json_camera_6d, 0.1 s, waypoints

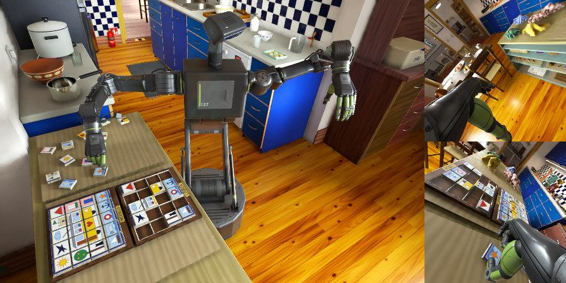R -448 92 1065, -4 78 62, 31 60 -74, 32, tips 16 14 109, 15 80 110, 7 43 74, -10 40 66, -21 39 60. L 466 -125 992, -4 78 62, -10 -62 78, 96, tips 15 12 123, 21 -106 124, 4 -106 125, -13 -107 122, -28 -104 102. Base. Camera 813, 4 -78 -62
{"right": {"position": [-0.448, 0.092, 1.065], "rotation": [0.948, -0.168, 0.268, 0.315, 0.598, -0.737], "gripper": 0.032, "thumb": [0.016, 0.014, 0.109], "index": [0.015, 0.080, 0.110], "middle": [0.007, 0.043, 0.074], "ring": [-0.010, 0.040, 0.066], "little": [-0.021, 0.039, 0.060]}, "left": {"position": [0.466, -0.125, 0.992], "rotation": [-0.994, 0.028, -0.104, -0.099, -0.623, 0.776], "gripper": 0.096, "thumb": [0.015, 0.012, 0.123], "index": [0.021, -0.106, 0.124], "middle": [0.004, -0.106, 0.125], "ring": [-0.013, -0.107, 0.122], "little": [-0.028, -0.104, 0.102]}, "base": [0.000, 0.000, 0.000]}

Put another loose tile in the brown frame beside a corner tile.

{"right": {"position": [-0.548, 0.064, 1.094], "rotation": [0.973, -0.113, 0.200, 0.226, 0.612, -0.758], "gripper": 0.033, "thumb": [0.016, 0.014, 0.109], "index": [0.015, 0.080, 0.110], "middle": [0.007, 0.043, 0.074], "ring": [-0.010, 0.040, 0.065], "little": [-0.021, 0.039, 0.060]}, "left": {"position": [0.466, -0.124, 0.991], "rotation": [-0.994, 0.029, -0.104, -0.099, -0.624, 0.775], "gripper": 0.096, "thumb": [0.015, 0.012, 0.123], "index": [0.021, -0.106, 0.124], "middle": [0.004, -0.106, 0.125], "ring": [-0.013, -0.107, 0.122], "little": [-0.028, -0.104, 0.102]}, "base": [-0.001, 0.000, 0.001]}
